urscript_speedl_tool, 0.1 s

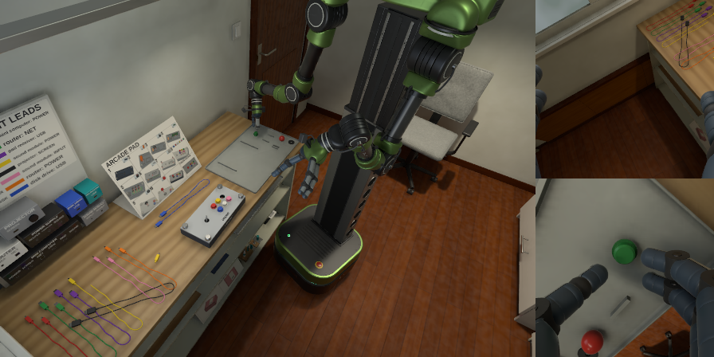R 6 1116 1501, 0 100 0, -18 0 98, 28, tips 0 -23 146, 12 22 146, -12 22 147. L 108 662 633, -61 53 -59, -49 34 81, 126, tips 0 75 145, 12 -75 147, -12 -74 146. Base. Camera 1184, 5 72 70, 100 -7 0

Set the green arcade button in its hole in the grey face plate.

speedl(in_tool([-0.007, -0.004, 0.047, 0.00, 0.00, 0.00]), a=5) # right
rq_move(199) # right
set_thumb([0.000, 0.000, 0.000]) # right
set_index([0.000, 0.000, 0.000]) # right
set_middle([0.000, 0.000, 0.000]) # right
speedl(in_tool([0.000, 0.000, 0.000, 0.00, 0.00, 0.00]), a=5) # left
rq_move(0) # left
set_thumb([0.000, 0.000, 0.000]) # left
set_index([0.000, 0.000, 0.000]) # left
set_middle([0.000, 0.000, 0.000]) # left
set_base([0.000, 0.000, 0.00])
